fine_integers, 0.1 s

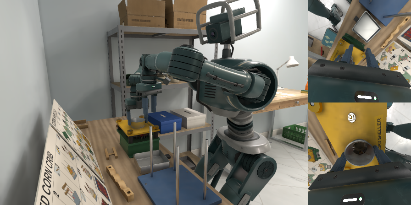R 433 -106 143, 0 0 -100, -97 -26 0, 78. L 390 30 233, 0 0 -100, 81 59 0, 38. Base. Camera 508 849 455, -16 -96 -22, -99 17 -2
43283,-10571,14293,-24909,19107,17,7834,39032,2963,23340,14162,27984,-27,3817,0,0,0

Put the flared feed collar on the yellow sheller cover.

43279,-10561,14093,-24946,19134,-100,9434,39022,2962,23343,14170,27982,-19,3817,8,18,3
